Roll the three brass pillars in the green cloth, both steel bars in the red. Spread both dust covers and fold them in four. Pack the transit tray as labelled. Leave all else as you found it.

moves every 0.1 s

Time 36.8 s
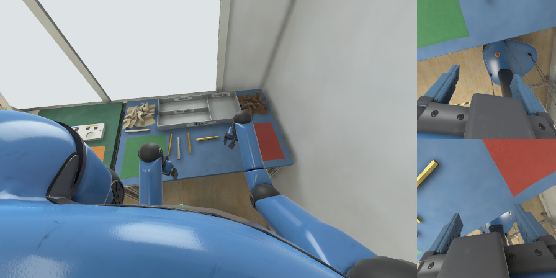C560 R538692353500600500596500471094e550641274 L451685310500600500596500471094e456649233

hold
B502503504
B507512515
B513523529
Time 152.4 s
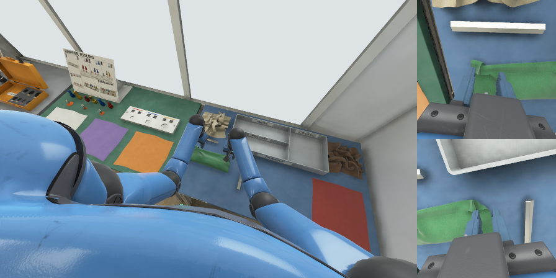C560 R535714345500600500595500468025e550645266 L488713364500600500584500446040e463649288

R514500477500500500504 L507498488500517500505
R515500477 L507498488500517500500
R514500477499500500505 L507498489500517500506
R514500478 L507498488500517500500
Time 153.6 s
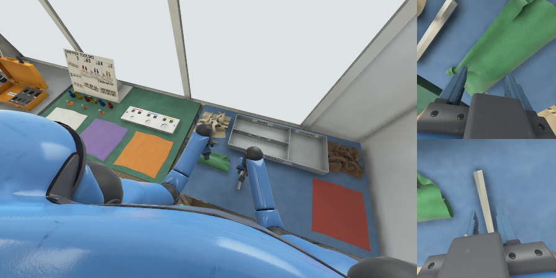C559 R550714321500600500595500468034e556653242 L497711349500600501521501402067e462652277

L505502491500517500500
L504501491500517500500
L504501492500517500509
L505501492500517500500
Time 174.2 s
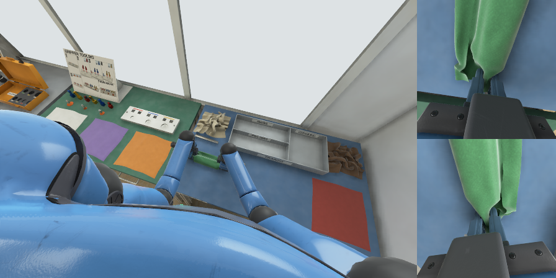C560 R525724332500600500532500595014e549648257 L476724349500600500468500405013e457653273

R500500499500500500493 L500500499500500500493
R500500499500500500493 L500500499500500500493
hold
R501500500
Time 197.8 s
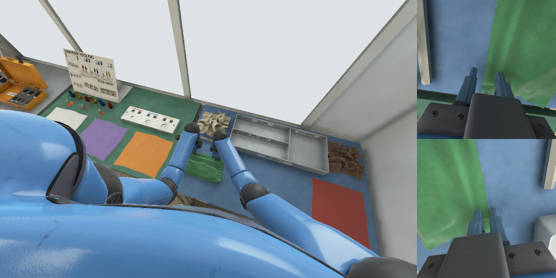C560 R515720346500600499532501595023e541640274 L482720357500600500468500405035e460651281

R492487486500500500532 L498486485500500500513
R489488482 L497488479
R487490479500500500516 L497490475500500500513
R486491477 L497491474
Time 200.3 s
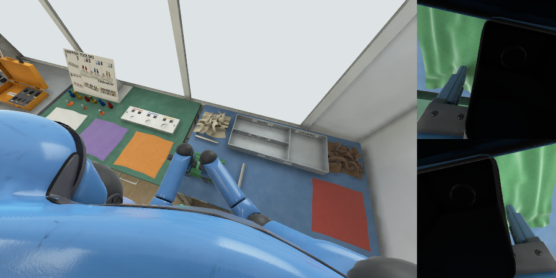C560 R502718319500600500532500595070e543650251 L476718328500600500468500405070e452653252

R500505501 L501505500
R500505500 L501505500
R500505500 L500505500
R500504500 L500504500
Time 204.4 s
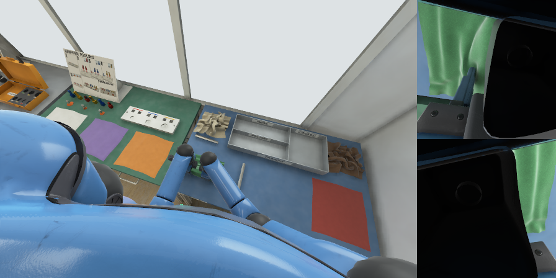C559 R502721319500600500531500595038e543649252 L476721329500600500468500405040e452653253

R499495500499500500490 L500495499500500500490
R500496500500500500490 L500496500500500500490
R500496500500500500490 L500497500500500500490
L500498500500500500490
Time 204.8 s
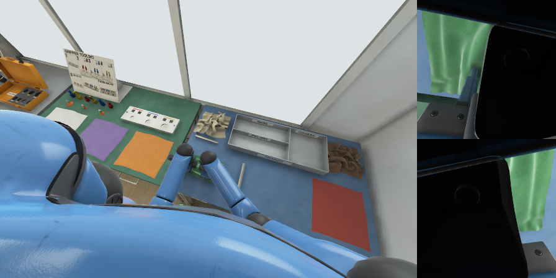C560 R502719319500600500531501595028e543649252 L476719328500600500468500405029e452653252

R500499500500500500490 L500499500500500500490
R500500500500500500490 L500499500500500500471
R500500500500500500490
hold
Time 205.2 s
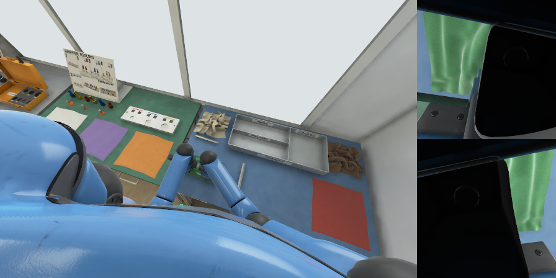C560 R502719319500600499531501595022e543649252 L476719328500600500468500405003e452653252

hold
R500500500500500500491
R500500500500500500491
R500499500500500500491
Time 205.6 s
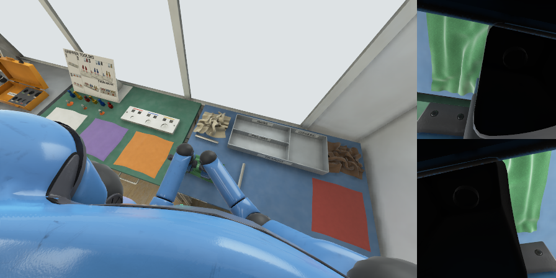C560 R502719319500600499531501595011e543649252 L476719328500600500468500405002e452653252

L500500500500500500510
R500500500500500500497 L500500500500500500506
hold
hold
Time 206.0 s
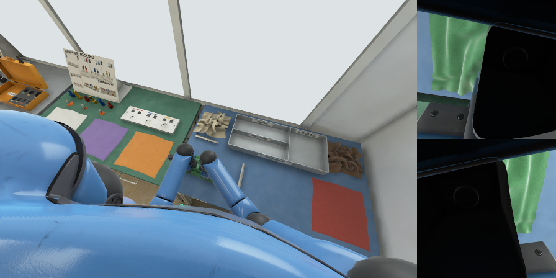C560 R502719319500600499531501595005e543649252 L476719328500600500468500405011e452653252

R500500500500500500531 L500500500500500500528
hold
hold
hold
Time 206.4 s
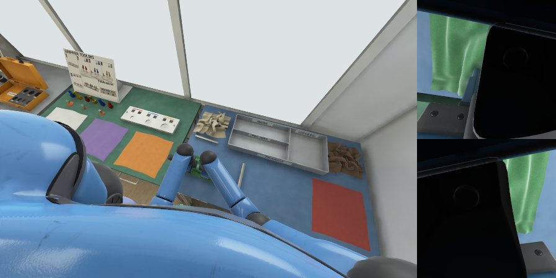C560 R502719319500600499531501595012e543649252 L476719328500600500468500405031e452653252

hold
hold
hold
hold
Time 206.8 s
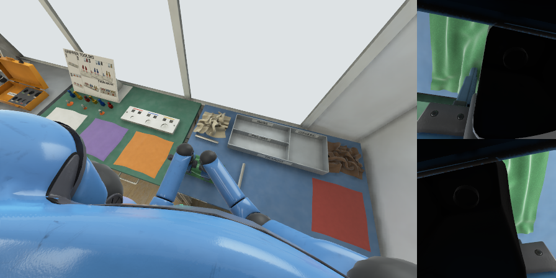C560 R502719319500600499531501595036e543649252 L476719328500600500468500405033e452653252

R500499499500500500511 L500500500500500500511
hold
R500500500
hold
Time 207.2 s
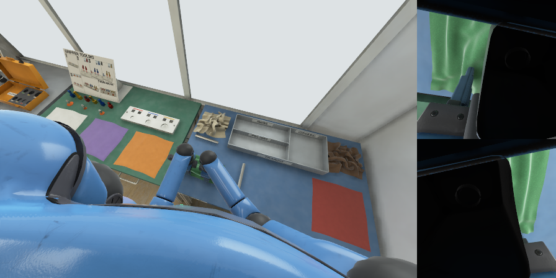C560 R502719319500600499531501595047e543649252 L476719329500600500468500405044e452653252

R500499500 L500499500
R500498500 L500497499
R501495500 L499495499
R501490500 L499491500
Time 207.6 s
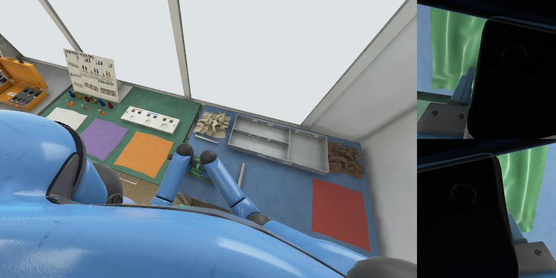C560 R502718319500600499531501595047e543649252 L476718328500600500468500405044e452653252

R502487499 L499487500
R502486499 L498485499
R502487499 L498487500
R501490500 L499491500
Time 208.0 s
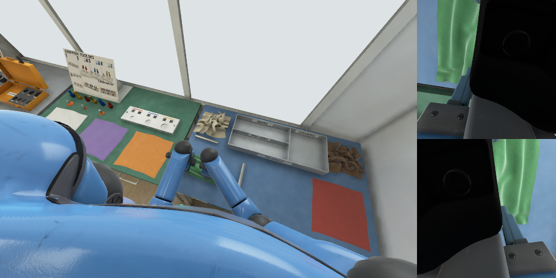C559 R503712319500600500531501595047e544650251 L475712328500600500468500405044e452653252

R500495500 L500494500
R500498500
hold
hold
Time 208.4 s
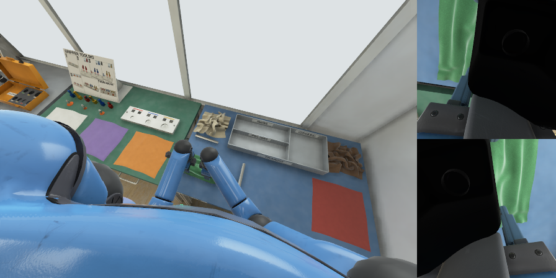C560 R503711319500600499531501595047e544650251 L475711328500600500468500405044e452653251

R502501503 L500501504
R505502506500500500495 L500502509500500500496
R510503511 L500503517
R513504517500500500490 L501505523
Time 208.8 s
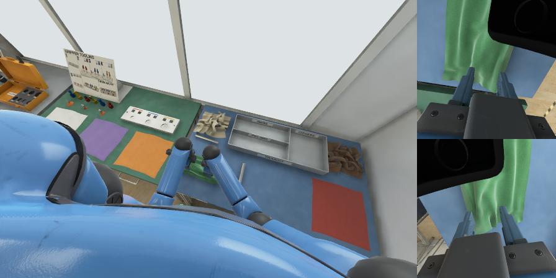C559 R506712323500600499531501595040e544649253 L475712334500600500468500405040e453653256

R515505520 L502506527
R516506521500500500494 L501506528500500500492
R516507519 L501506528
R515506518 L501506526
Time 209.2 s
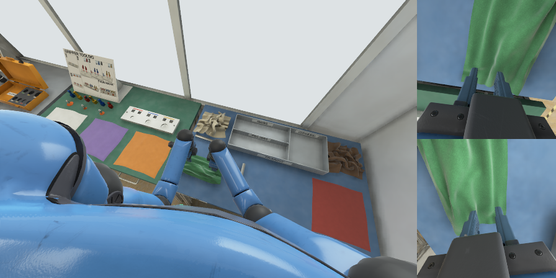C560 R513715331500600499531501595031e544648258 L476715346500600500468500405032e456653267

R512508514 L501507520
R507509510 L501508513
R503510504 L500510506
R501509501 L500510501
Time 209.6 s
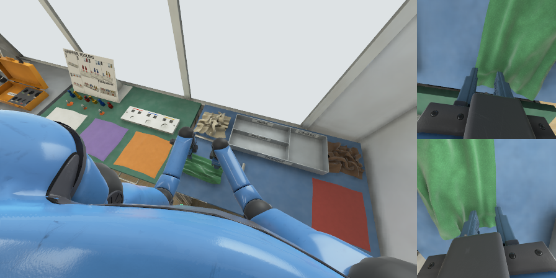C560 R515719335500600499531501595031e544646262 L476720351500600500468500405032e457652273

R501507499 L500507500
R500505500 L500504500
L500502500
hold
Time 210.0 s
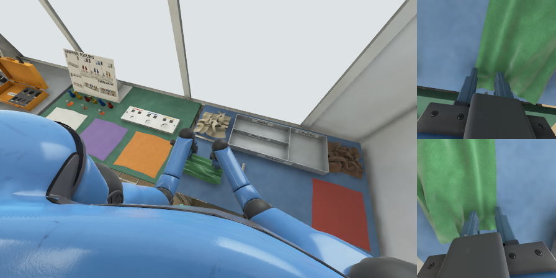C560 R515721335500600499531501595031e544646263 L476721351500600500468500405032e457652274

hold
hold
R500501499 L500501500
R500502499 L500502500
R500504499 L500504501
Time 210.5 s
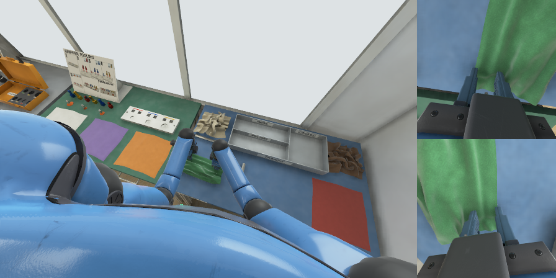C559 R515722335500600499531501595031e544646263 L476722351500600500468500405032e457652274

R500505500 L501506501
R500505500 L501505501
R500503500 L500503500
R500501500
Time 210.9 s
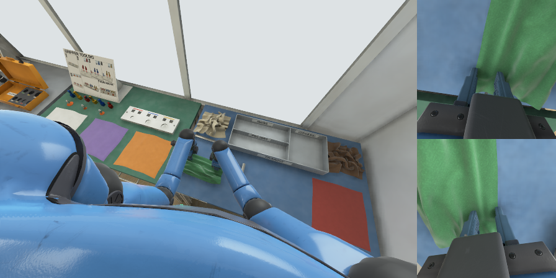C560 R515724335500600499531501595031e544646263 L476724351500600500468500405032e458652274

hold
R500500499 L500500500
hold
hold
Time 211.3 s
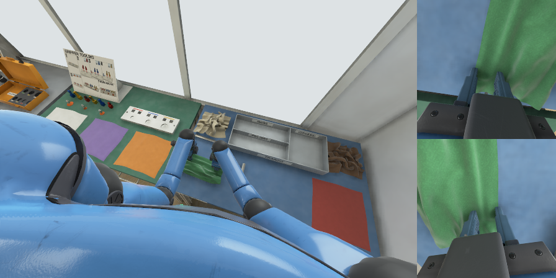C559 R515724335500600499531501595031e544646263 L476724351500600500468500405032e458652274

R500501500 L500500500
R500502500 L500501500
R500502500
R500503500 L500501500
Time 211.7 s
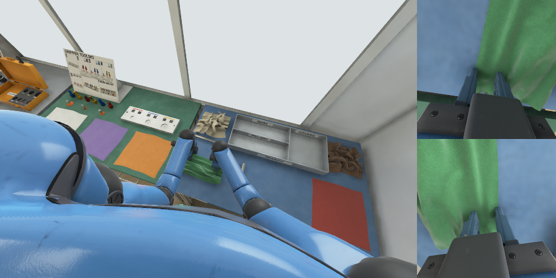C559 R515725335500600499531501595031e544646263 L476725351500600500468500405032e458652275

L500502500
hold
R500502499
R500502499500500500495 L500502500500500500494
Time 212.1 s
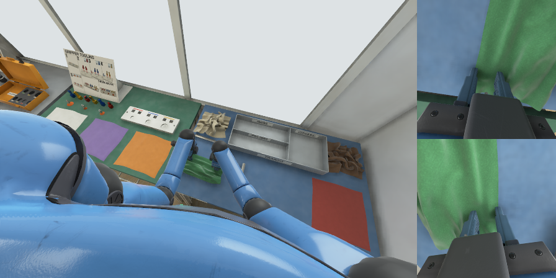C559 R515725335500600500531500595031e544646264 L476725352500600500468500405032e458652275

R500503499
R500503499499500500494 L500502500500500500493
hold
L500502500
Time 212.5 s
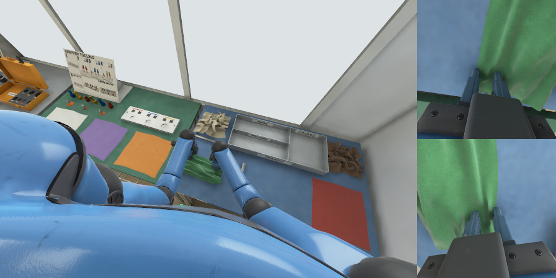C559 R515725335500600500531500595026e544646264 L476725352500600500468500405026e458652275

hold
R501503499500500500494 L500502500500500500494
hold
R500503499499500500500
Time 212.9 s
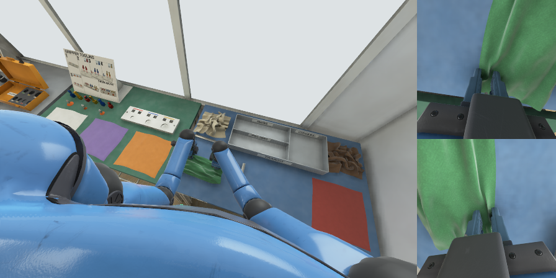C559 R515725335500600500531500595020e544646263 L476725352500600500468500405020e458652275

hold
R501503499499500500494 L500502500500500500494
hold
hold
hold
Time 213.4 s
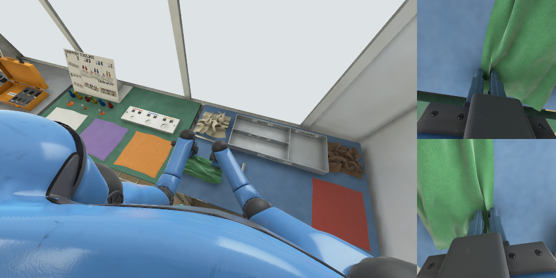C559 R515725335500600500531500595014e544646264 L476725352500600500468500405014e458652275

R500503499500500500493 L500503500500500500493
R500503499500500500493 L500502500500500500493
R501503498499500500495
hold
